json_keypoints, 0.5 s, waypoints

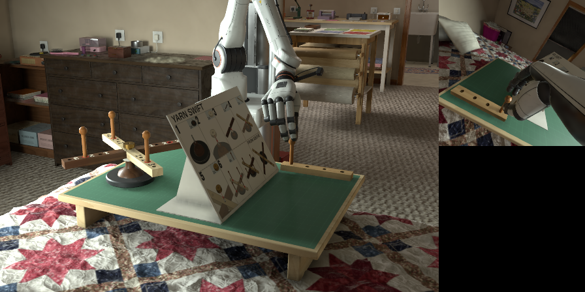R 481 414 888, 25 24 -94, 96 5 27, 35, tips 21 39 177, 33 95 178, 9 95 178, -14 57 93, -30 56 84. Base. Camera 1986 886 1348, -86 -41 -30, -43 90 0
{"arm": {"points": [451.3, 384.7, 1000.8, 455.0, 412.7, 881.0, 507.6, 415.2, 895.7], "thumb": [21.4, 38.7, 176.8], "index": [33.3, 94.6, 178.5], "middle": [9.2, 94.6, 177.7], "ring": [-13.7, 57.3, 93.2], "little": [-30.2, 55.8, 84.3]}, "base": [0.0, 0.0, 0.000]}

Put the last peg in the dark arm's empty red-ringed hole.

{"arm": {"points": [453.1, 386.3, 991.1, 460.1, 414.6, 872.2, 506.5, 416.8, 885.2], "thumb": [21.4, 44.7, 176.8], "index": [33.3, 87.6, 178.5], "middle": [9.2, 89.6, 177.7], "ring": [-13.8, 57.4, 92.9], "little": [-29.8, 55.8, 84.4]}}
